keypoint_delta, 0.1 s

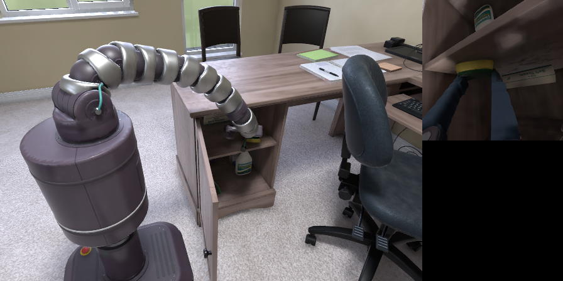R 184 771 1172, 7 61 79, -100 0 9, 69. Camera 1277, 0 57 82, 100 0 0

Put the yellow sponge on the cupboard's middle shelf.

R499501501523501497471499501
